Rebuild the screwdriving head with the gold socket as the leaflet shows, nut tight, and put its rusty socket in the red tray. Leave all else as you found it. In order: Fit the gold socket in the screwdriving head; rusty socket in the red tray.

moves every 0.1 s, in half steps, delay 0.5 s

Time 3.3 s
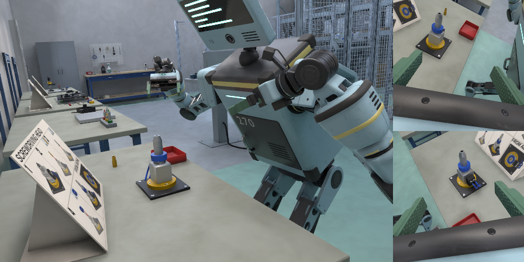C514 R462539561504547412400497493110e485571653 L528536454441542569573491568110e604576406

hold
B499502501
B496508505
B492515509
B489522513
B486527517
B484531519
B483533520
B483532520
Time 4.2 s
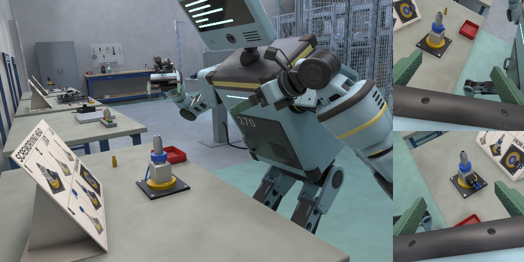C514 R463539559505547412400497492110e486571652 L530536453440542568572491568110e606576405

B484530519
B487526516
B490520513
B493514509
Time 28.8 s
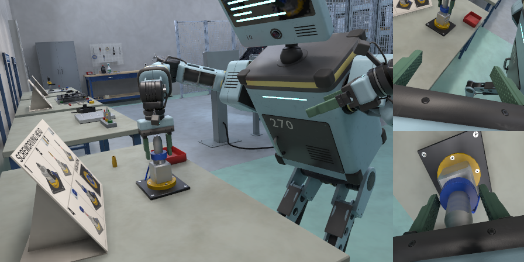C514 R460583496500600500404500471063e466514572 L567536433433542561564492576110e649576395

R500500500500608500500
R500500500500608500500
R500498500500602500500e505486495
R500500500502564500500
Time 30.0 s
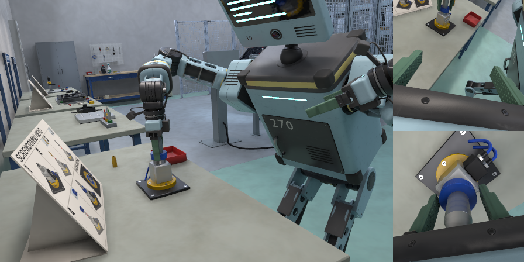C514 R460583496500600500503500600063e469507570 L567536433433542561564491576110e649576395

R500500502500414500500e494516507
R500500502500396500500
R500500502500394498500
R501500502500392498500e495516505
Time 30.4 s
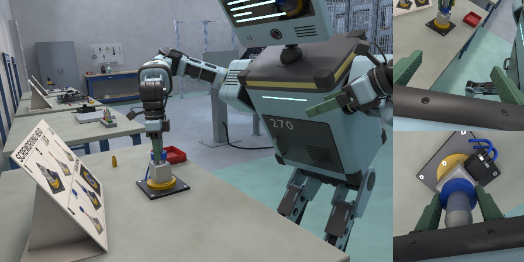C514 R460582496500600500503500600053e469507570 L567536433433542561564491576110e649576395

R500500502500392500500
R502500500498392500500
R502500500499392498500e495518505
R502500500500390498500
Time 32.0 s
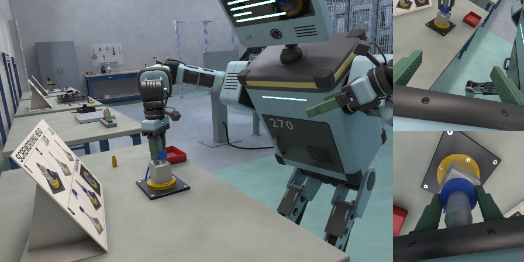C514 R460582496499600499478499403053e466517573 L567536433433542561564491576110e649576395

R502496500500398500500e498508500
R502498500500438500500
R500500502500478500500
R500500500
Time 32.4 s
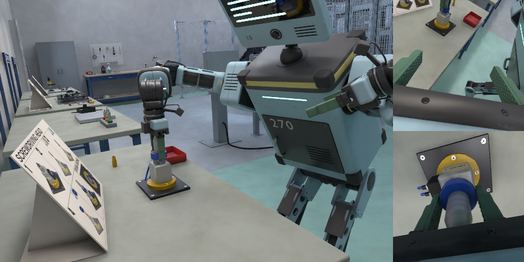C514 R460582496500600499546499411053e465519573 L567536433433542561564491576110e649576395

hold
R500500500500500500510
R500500500500500500509
hold
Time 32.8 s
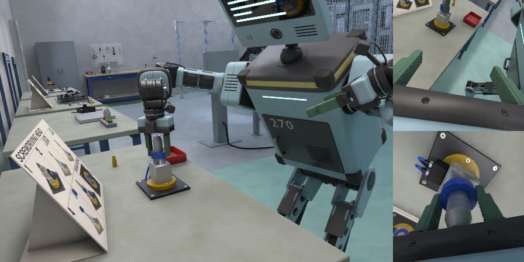C514 R460582496500600500594500466053e465521573 L567536433433542561564491576110e649576395

hold
R500498500
R500488500
R500476500
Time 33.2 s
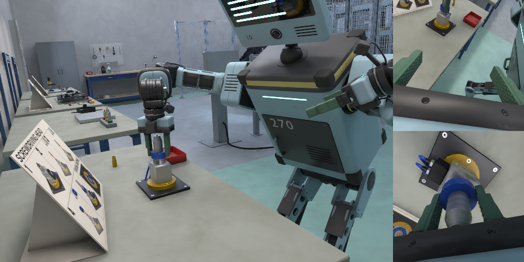C514 R460582496500600500595500470058e465521573 L567536433433542561564491576110e649576395

R500474500
R500478500
R500488500
hold
hold
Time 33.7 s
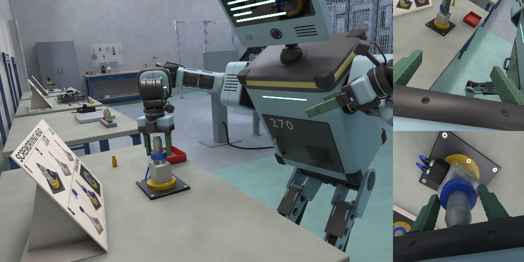C514 R460581496500600500595500470062e465520573 L567536433433542561564491576110e649576395

R500500500500500500460
R500500500500500500460
R500500500500500500460
R500500500500500500461
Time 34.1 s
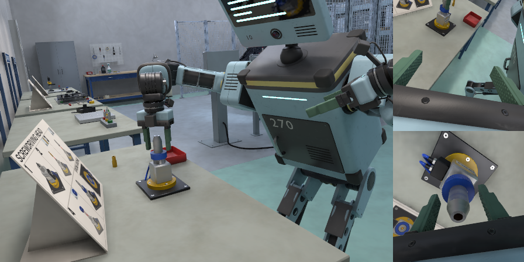C514 R460576496500600500595500470062e465518573 L567536433433542561564491576110e649576395

hold
hold
hold
hold
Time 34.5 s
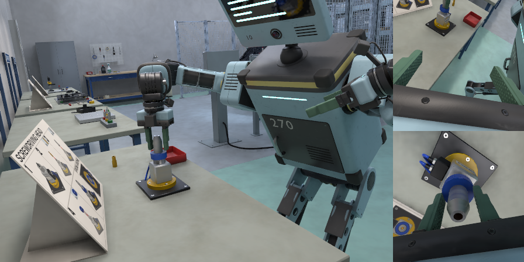C514 R460576496500600500595500470039e465518573 L567536433433542561564491576110e649576395

R498496500
R498492500
R500492500
R500492498
R500494500
R500494500
R500494500
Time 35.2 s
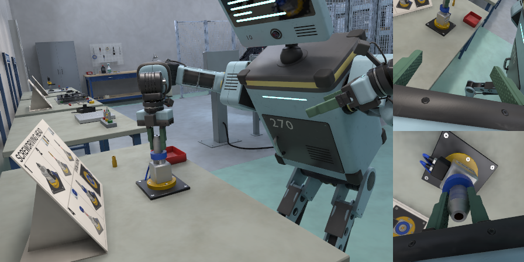C514 R460576496500600500595500470029e465518573 L567536433433542561564491576110e649576395

R500490500
R500474500
R500454500
R500440500e505482497
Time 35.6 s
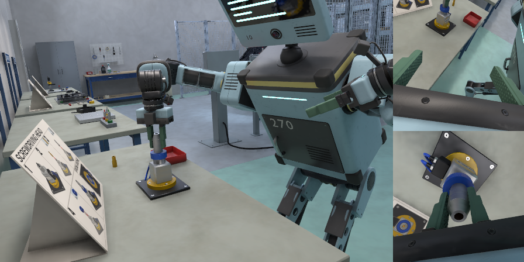C514 R460574496500600500595500470029e466517573 L567536433433542561564491576110e649576395

R498436501500502500500
R482446516500508500500
R465458533500514500500
R441478553500524500500
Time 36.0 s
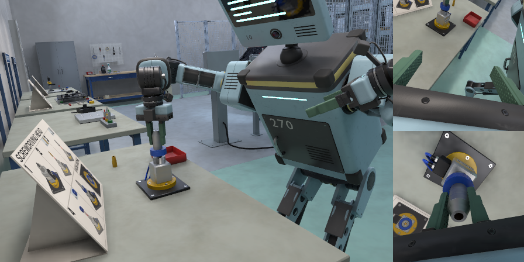C514 R460570496500600500595500470029e466516573 L567536433433542561564491576110e649576395

R426494566500532500500e503514544
R426516566500536500500e502522542
R436538558502538500500e500526533
R452564544502538500500
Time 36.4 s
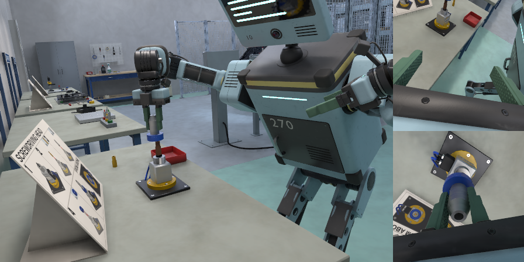C514 R459559497500600500595500468029e467512574 L567536433433542561564491576110e649576395

R466586531500536500500
R476602523500536500500
R481606518500534500500
R484604517500534502500e495544511
